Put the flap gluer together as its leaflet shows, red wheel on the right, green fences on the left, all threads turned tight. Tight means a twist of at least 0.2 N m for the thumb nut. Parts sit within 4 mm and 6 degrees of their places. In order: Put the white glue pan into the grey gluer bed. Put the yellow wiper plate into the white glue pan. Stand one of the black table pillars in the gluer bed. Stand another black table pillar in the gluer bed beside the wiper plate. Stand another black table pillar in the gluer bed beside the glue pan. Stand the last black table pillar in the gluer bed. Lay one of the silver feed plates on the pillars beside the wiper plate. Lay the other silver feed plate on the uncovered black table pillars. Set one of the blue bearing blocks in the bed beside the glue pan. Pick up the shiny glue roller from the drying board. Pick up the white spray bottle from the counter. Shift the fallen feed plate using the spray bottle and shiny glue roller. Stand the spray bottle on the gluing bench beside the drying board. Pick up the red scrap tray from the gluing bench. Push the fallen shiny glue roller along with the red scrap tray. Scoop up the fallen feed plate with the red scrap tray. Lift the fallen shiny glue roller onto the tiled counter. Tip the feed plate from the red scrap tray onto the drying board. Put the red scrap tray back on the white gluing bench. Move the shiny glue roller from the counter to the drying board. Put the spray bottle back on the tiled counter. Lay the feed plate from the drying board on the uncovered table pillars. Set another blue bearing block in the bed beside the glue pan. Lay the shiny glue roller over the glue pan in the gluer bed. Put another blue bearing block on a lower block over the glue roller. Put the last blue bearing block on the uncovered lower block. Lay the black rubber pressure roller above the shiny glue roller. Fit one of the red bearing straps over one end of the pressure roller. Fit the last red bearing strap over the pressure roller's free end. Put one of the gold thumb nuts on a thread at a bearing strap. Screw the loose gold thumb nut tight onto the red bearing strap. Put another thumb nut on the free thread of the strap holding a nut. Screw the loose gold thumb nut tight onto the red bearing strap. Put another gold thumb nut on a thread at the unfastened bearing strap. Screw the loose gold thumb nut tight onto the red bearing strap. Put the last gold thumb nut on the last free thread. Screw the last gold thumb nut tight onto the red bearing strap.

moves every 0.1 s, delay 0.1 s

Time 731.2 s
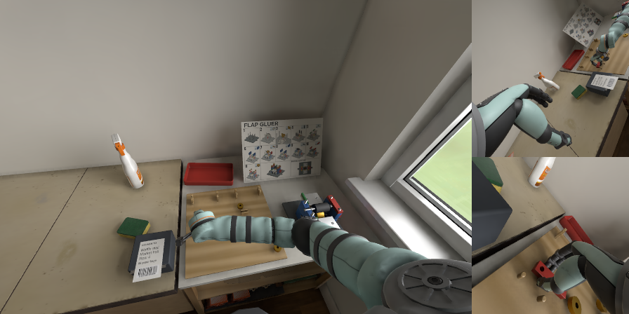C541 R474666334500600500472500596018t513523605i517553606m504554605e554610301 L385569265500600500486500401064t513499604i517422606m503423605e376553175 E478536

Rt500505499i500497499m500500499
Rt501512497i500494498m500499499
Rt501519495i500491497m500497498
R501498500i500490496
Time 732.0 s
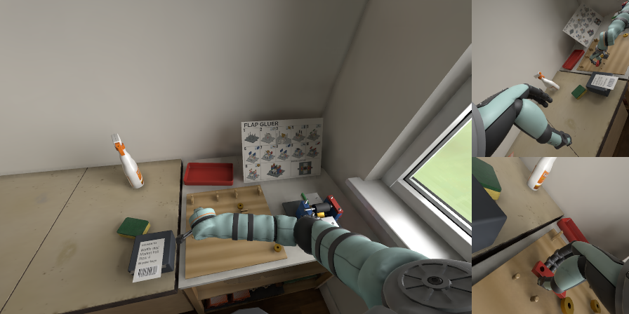C541 R475661334500600500470500595015t512525605i518552605m504553605e556610301 L385569265500600500486500401064t513499604i517422606m503423605e377553175 E478536

R546470502500482500500e558473516
R556476502500478500500e568464512
R561481502500476500500
R563485502499475500500
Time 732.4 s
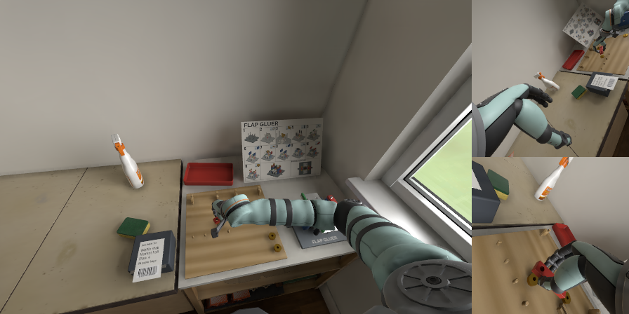C541 R496650335500600501444499583015t513525604i518552605m504553605e579599307 L385569265500600500486500401064t513499604i517422606m503423605e376553175 E478536

R563486502499474500500
R563487502499474500500
R562487502499474500500
R561487502499475500500e524430494
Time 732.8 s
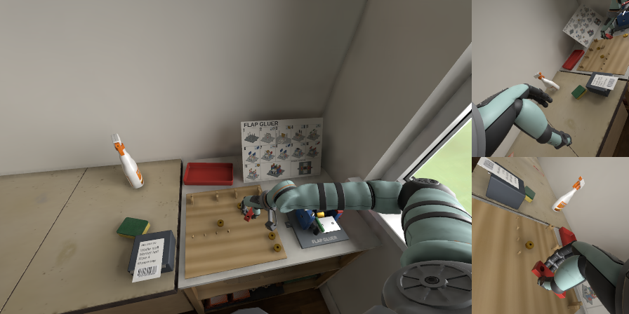C541 R523644336500600500416500555015t513525604i518552605m504553605e606575304 L384569265500600500486500401064t513499604i517422606m503423605e376553175 E478536

R554488503500479500500e514442494
R546489505500484500500e512469488
R543490504500484500500e515490481
R550490502500480500500
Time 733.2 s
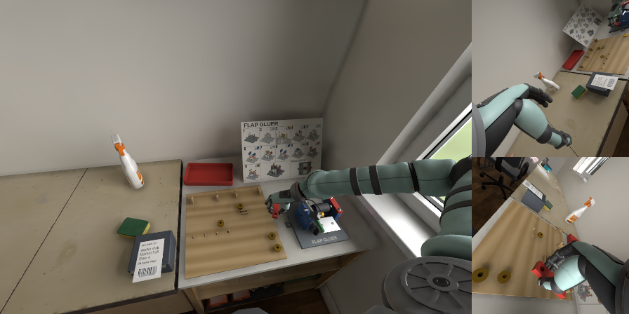C541 R545640337500600500404500527015t513525604i518552605m504553605e614553300 L384569265500600500486500401064t513499604i517422606m503423605e376553175 E478536

R557489501500477500500
R555489502500477501500
R549491502500480500500
R536496502500485500500t503517495
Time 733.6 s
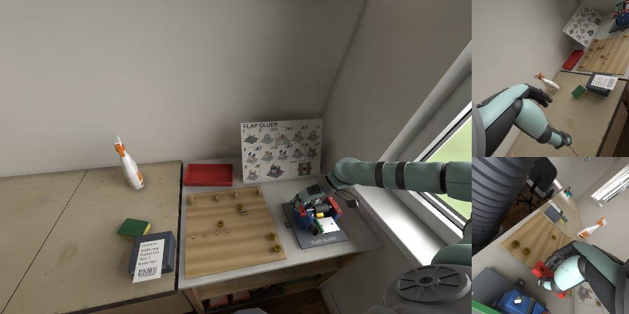C541 R568637339499600500400499494015t513525604i518552605m504553605e620550292 L384570266500600500486500401064t513499604i517422606m503423605e376553175 E478536

R523500501500490500500
R511501499500495499500
R504499499
hold
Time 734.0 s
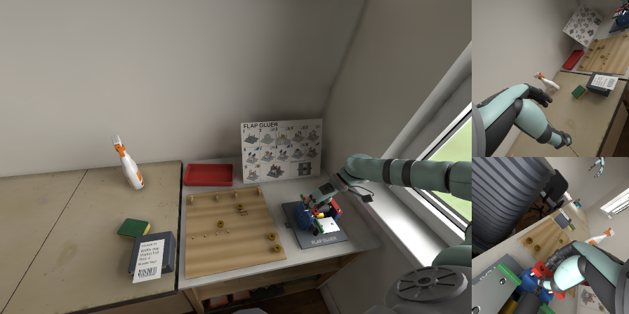C541 R577637339499600500402499481015t514525605i518552605m504553605e620551291 L384570265500600500486500401064t513499604i517422606m503423605e376553175 E478536

hold
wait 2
R499499499
hold
R499499499
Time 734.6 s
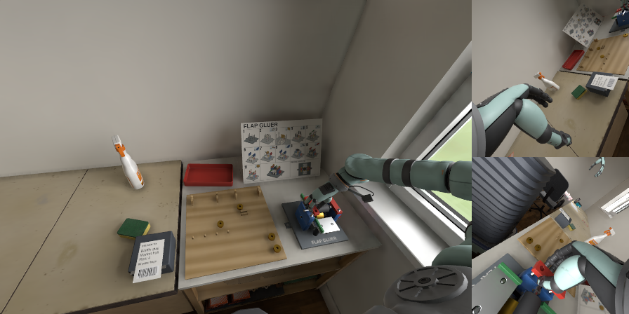C541 R577637339500600500402500482015t514525605i518552605m504553605e620551291 L384570265500600500486500401064t513499604i517422606m503423605e376553175 E478536

hold
hold
hold
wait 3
R500499500501500502500
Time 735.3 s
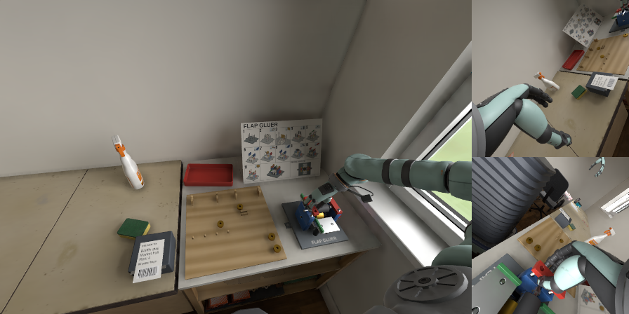C541 R577637339500600500402500482015t514525605i518552605m504553605e620551291 L384570265500600500486500401064t513499604i517422606m503423605e376553175 E478536

R500501501501501503500
R499502501501501502500
R499503500
R500504499
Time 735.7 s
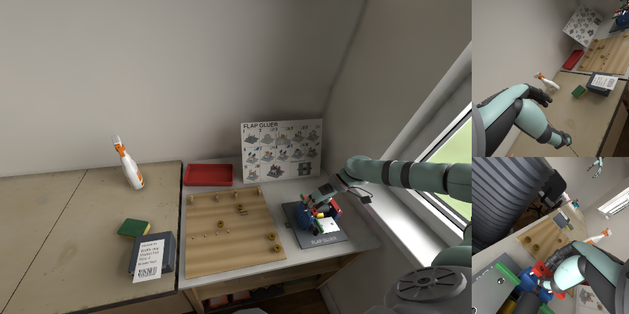C541 R576638339497600502402497482015t514525605i518552605m504553605e620552291 L384570265500600500486500401064t513499604i517422606m503423605e376553175 E478536

R500504499
R500502499i498489496m500494497
hold
hold
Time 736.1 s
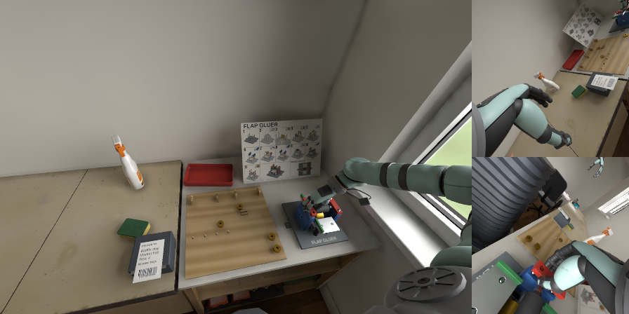C541 R576640339497600502402497482015t514525605i517552605m503552605e620553291 L384570265500600500486500401064t513499604i517422606m503423605e376553175 E478536

R501501499
R501503499
R500504499
R500504499
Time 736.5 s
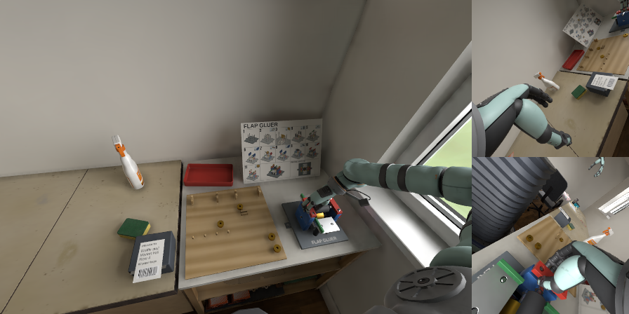C541 R576641339497600502402497482015t513525605i517552605m503552605e620554291 L384570265500600500486500401064t513499604i517422606m503423605e376553175 E478536

R500504499
R500503500
R501501500t501517495
hold
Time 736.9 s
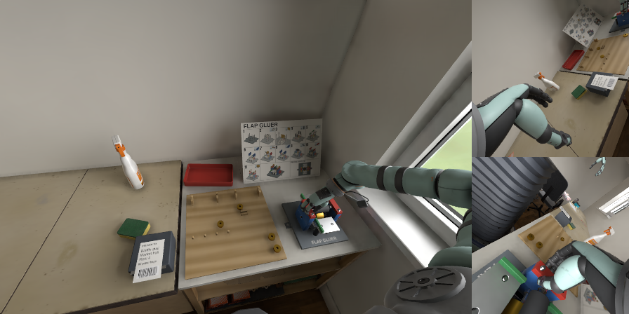C541 R576643339497600502402497482015t513525605i517552605m503552605e620556292 L384570265500600500486500401064t513499604i517422606m503423605e376553175 E478536

hold
R500499499t501513496i500492497m501495498
Rt500504499i500497499m500498499
Rt500499500i500501500m500501500
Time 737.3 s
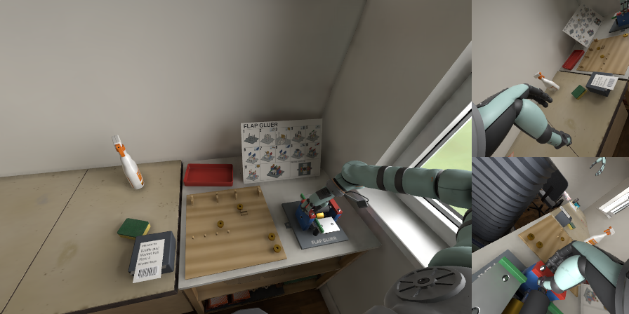C541 R576643339497600502402497482015t513524605i517552605m504552605e620556292 L384570265500600500486500401064t513499604i517422606m503423605e376553175 E478536

Rt500499500i500501500m500501500
Rt500498500i500502500m500502500
Rt500498500i500502500m500503500
Rt500496500i500505500m500505500
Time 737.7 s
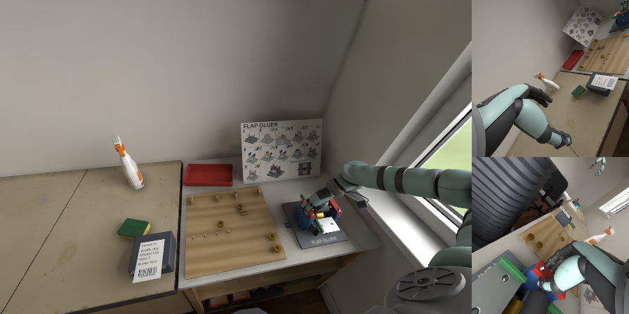C541 R576643339497600502402497482019t513522605i517554605m503554605e620556292 L384570265500600500486500401064t513499604i517422606m503423605e376553175 E478536

Rt500497500
Rt500498500i501503500
hold
R500498499i501501500
R500492499
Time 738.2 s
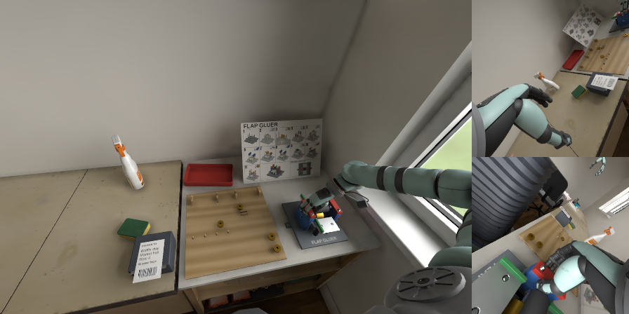C541 R576643339497600502402497482027t512519605i517558605m503559605e620556292 L384570265500600500486500401064t513499604i517422606m503423605e376553175 E478536

R500484499
R498475498
R494473497t500498500i500503500m500503500
R484487492t500494500i500507500m500507500
